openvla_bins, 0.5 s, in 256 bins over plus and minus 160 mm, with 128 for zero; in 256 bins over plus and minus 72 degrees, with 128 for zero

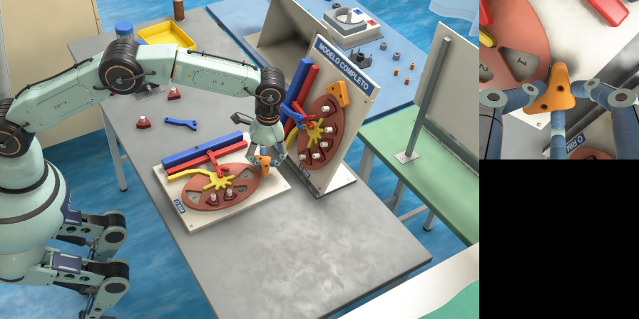R 69 -1 1445, -2 69 72, 81 -41 42, 31, tips 0 -25 146, 21 11 146, -21 10 146. Base. Camera 1104, 0 -68 -73

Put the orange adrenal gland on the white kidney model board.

128 133 133 127 127 128 30 128 128 128 128 128 128 128 128 128 128 128 128
